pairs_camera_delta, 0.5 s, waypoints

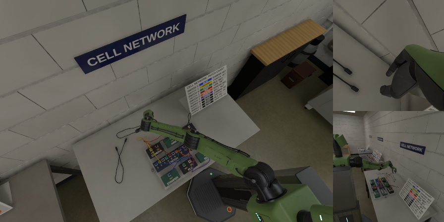R -113 57 1157, 29 30 91, -33 -86 39, 14, tips 15 26 125, 16 67 126, 6 43 74, -10 40 66. Base. Camera 2116, 2 -42 -91

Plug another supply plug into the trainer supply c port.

position x=+4 y=+53 z=+135 rotation rx=+0.1 ry=+0.0 rz=+0.0 grip=-1 thumb thumb_x=+0 thumb_y=+0 thumb_z=+0 index index_x=+0 index_y=+0 index_z=+0 middle middle_x=+0 middle_y=+0 middle_z=+0 ring ring_x=+0 ring_y=+0 ring_z=+0 | base forward=+0 left=+0 turn_left=+0.0
